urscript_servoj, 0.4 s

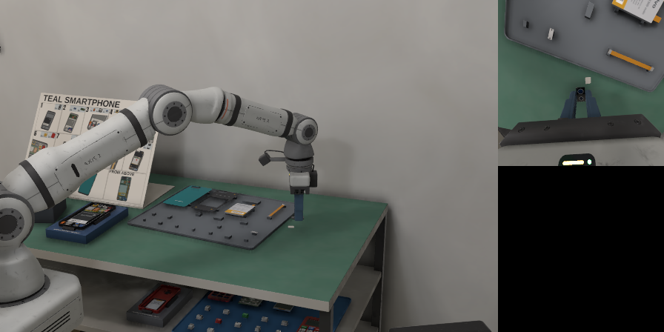R joints 34 61 50 0 69 33, 662 -407 843, 0 0 -100, 92 39 0, 17. Torso joints 432. Base. Camera -952 -996 1539, 87 39 -31, 41 -91 -1
servoj([0.5933, 1.0612, 0.8779, -0.0019, 1.2025, 0.5821])
rq_move(216)
set_torso([0.432])
set_base([0.000, 0.000, 0.0000])

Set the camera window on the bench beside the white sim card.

servoj([0.6018, 1.0610, 0.9115, -0.0023, 1.1681, 0.7948])
rq_move(218)
